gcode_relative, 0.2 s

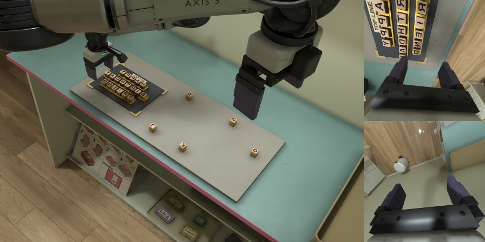R 606 7 688, 0 0 -100, 0 100 0, 94. L -165 176 122, 0 0 -100, 17 -98 0, 70. Base. Camera 825 -394 1082, -47 48 -74, 67 74 6

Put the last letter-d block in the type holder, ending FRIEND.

T2 G91 G1 X12.8 Y-14.7 Z17.9 A0.0 B0.0 C0.0 S93.7
